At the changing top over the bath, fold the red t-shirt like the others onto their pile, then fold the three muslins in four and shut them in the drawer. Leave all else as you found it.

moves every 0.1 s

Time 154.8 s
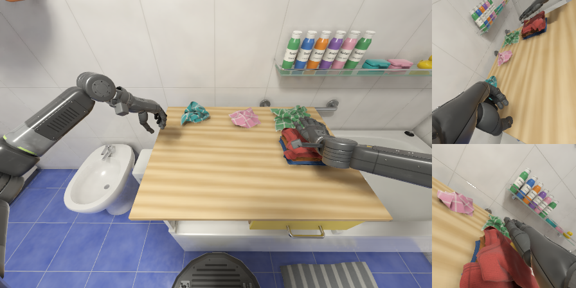C548 R587618358505592538516462591029t555604574i527643597m505653602r482645598l460622585e630552264 L444598359500600500424500435024t515472625i521434625m504434625r488433621l472431609e385569282 E500545

R490521498506489499500
R492516498505491499500
R493513498504492499500
R495509499503494500500
R496506499502496500500
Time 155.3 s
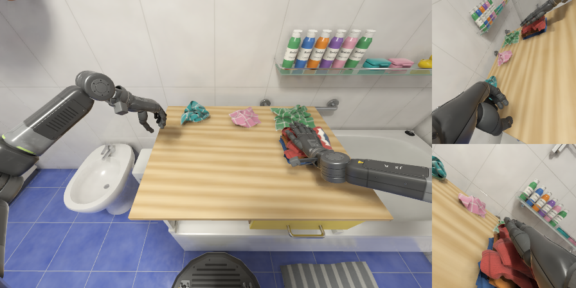C548 R583627358500589546501454589029t555604574i527643597m505653602r482645598l460622585e630556264 L444598359500600500424500435024t515472625i521434625m504434625r488433621l472431609e384569282 E500545

R498503499
hold
hold
hold
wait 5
R500501500
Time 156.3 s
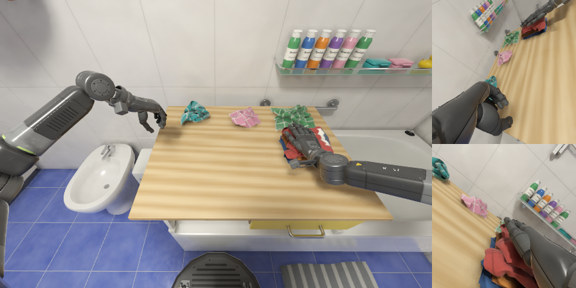C548 R582628358499589547499453589029t555604574i527643597m505653602r482645598l460622585e630557264 L444598359500600500424500435024t515472625i521434625m504434625r488433621l472431609e385569282 E500545

R501503500
R500505500
R500505500
R500505499
R500504499
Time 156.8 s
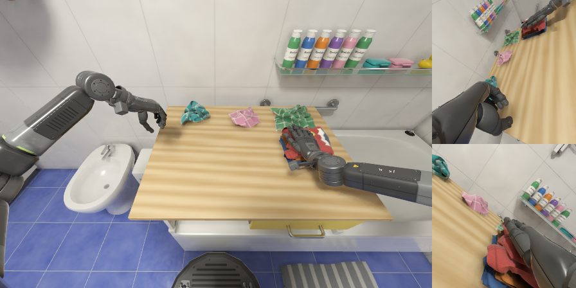C548 R583631358499589546499454589029t555604574i527643597m505653602r482645598l460622585e630559265 L444598359500600500424500435024t515472625i521434625m504434625r488433621l472431609e385569282 E500545

R500504500
R500505500
R500505500
R499505500
R500505500
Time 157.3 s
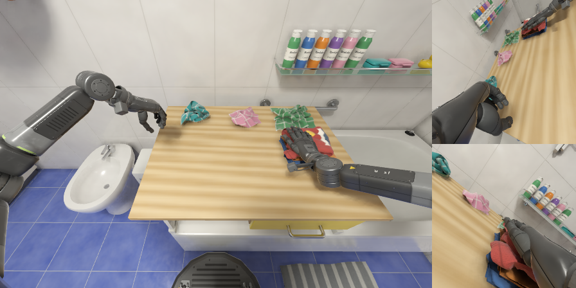C548 R583633359499589547499453589029t555604574i527643597m505653602r482645598l460622585e629560266 L444598359500600500424500435024t515472625i521434625m504434625r488433621l472431609e385569282 E500545

R500505499
R500505500
R500505500
R500505500
R500505500
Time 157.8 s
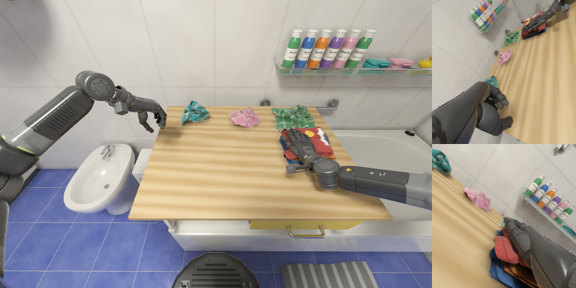C548 R583637359499589547499453588029t555604574i527643597m505654602r482645598l460623585e628562267 L444598359500600500424500435024t515472625i521434625m504434625r488433621l472431609e385569282 E500545

R500505500
R500505500
R500505499e498501503
R500506499t501500501l500500501e498501503
R501506500m500499501e498501503
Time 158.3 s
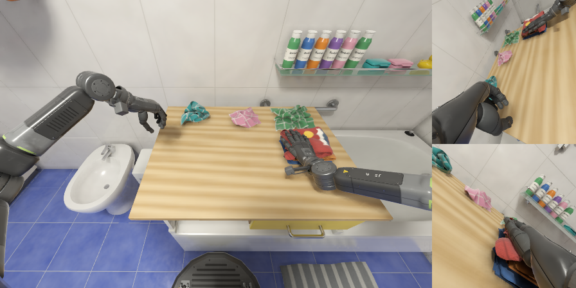C548 R583639360500588547499453588030t556604574i527644597m504654601r482645597l460624584e627563268 L444598359500600500424500435024t515472625i521434625m504434625r488433621l472431609e385569282 E500545

R500498499e501500499
Rm500499502
Rt501500500r500499501
Rt500501500l500499501
hold
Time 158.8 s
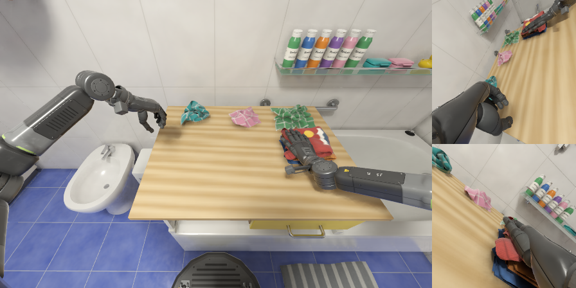C548 R583638360500588547499453588030t557603574i527644597m504654602r482645598l460623585e628563268 L444598359500600500424500435024t515472625i521434625m504434625r488433621l472431609e385569282 E500545

Rm500499500l500499501
Rt496501500
R501497499t499500500m500499500
R501491498
R500482498m500499501
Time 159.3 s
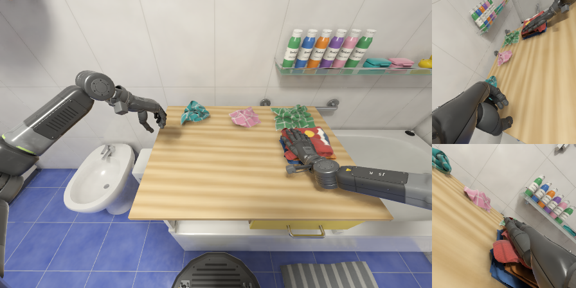C548 R583636359499589547499453589029t555604574i527644597m504653602r482645598l460622586e628562267 L444598359500600500424500435024t515472625i521434625m504434625r488433621l472431609e385569282 E500545

R500471499t501500500m500501500
R499463500499502500500m500501500
R497462500497505501500l500501499
R493465500495508501500e498480506
R490468500493511501500
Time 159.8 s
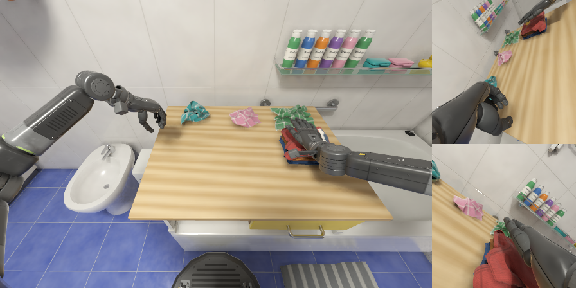C548 R582620360502591542507458590029t555604574i527644597m504654602r482645598l460623585e630554265 L444598359500600500424500435024t515472625i521434625m504434625r488433621l472431609e384569282 E500545

R484469499492512501500
R479472498492512501500
R476473498493511501500
R474477497493511501500
R475481497493510501500e481485526
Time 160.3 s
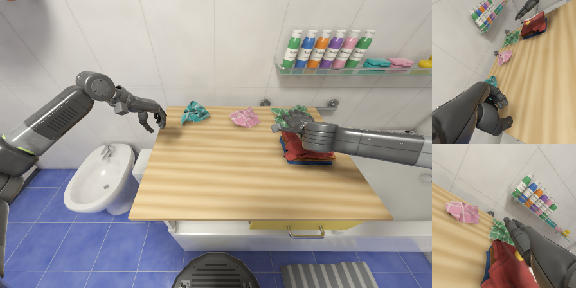C548 R571607358507596529527470592029t555604574i527644597m504654602r482645598l460623585e624547276 L444598359500600500424500435024t515472625i521434625m504434625r488433621l472431609e385569282 E500545

R480488498495507500500
R488492499497504500500
hold
R499498499500501500500
hold
